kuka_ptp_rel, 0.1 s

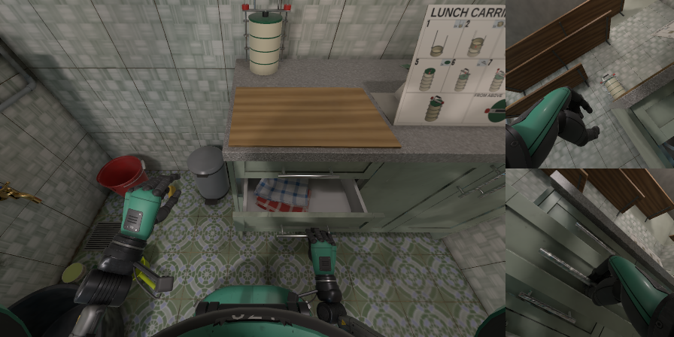R joints -9 35 -50 81 -113 -67 145, 350 -199 642, 85 0 -53, 53 0 85, 0, tips 14 45 122, 21 50 125, 4 47 123, -11 44 120, -26 56 109. L joints -44 9 6 137 -33 19 44, 375 186 908, 86 -24 -46, -45 11 -89, 17, tips 15 -24 124, 15 -69 126, 7 -43 74, -10 -40 66, -22 -39 60. Torso joints 244. Base. Head 0 45. Camera 134 0 1288, 61 0 -79, 0 -100 0

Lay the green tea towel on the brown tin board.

R: PTP_REL {A1 1.75, A2 -0.50, A3 0.26, A4 -0.81, A5 0.53, A6 1.44, A7 0.03}
R: SET_thumb({thumb_x 0.0, thumb_y 1.0, thumb_z 0.0})
R: SET_index({index_x 0.0, index_y -1.0, index_z 0.0})
R: SET_ring({ring_x -1.2, ring_y 2.8, ring_z 1.4})
L: GRIP(16.7)
